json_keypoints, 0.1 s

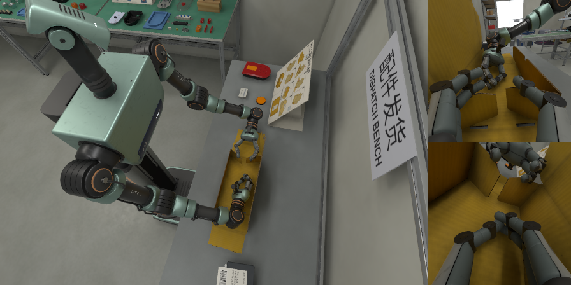R 471 24 20, 8 93 -35, 85 12 51, 0, tips 0 -1 142, 12 0 146, -12 4 147. L 451 110 87, -7 -99 -12, -99 8 -12, 47, tips 0 31 145, 12 -35 146, -12 -32 146. Base. Camera 485 -343 1076, -18 44 -88, 97 22 -9
{"right": {"points": [461.6, -88.1, 62.4, 462.3, 22.7, 15.3, 479.3, 25.2, 25.5], "thumb": [0.0, -1.1, 142.4], "index": [11.5, -0.2, 145.6], "middle": [-11.5, 3.6, 147.0]}, "left": {"points": [459.2, 228.6, 100.8, 418.3, 112.4, 82.5, 484.4, 107.0, 90.8], "thumb": [0.0, 30.6, 145.0], "index": [11.5, -34.7, 146.3], "middle": [-11.5, -32.1, 146.3]}, "base": [0.0, 0.0, 0.000]}

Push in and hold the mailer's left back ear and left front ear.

{"right": {"points": [446.8, -113.0, 86.8, 438.7, -4.3, 32.4, 475.6, 0.2, 52.3], "thumb": [0.0, -30.1, 146.4], "index": [11.5, 26.8, 147.6], "middle": [-11.5, 30.6, 148.0]}, "left": {"points": [458.0, 232.9, 90.8, 414.1, 116.8, 72.5, 486.9, 111.3, 79.3], "thumb": [0.0, 35.7, 145.6], "index": [11.5, -34.3, 146.2], "middle": [-11.5, -34.6, 146.6]}, "base": [0.2, 0.0, 0.000]}
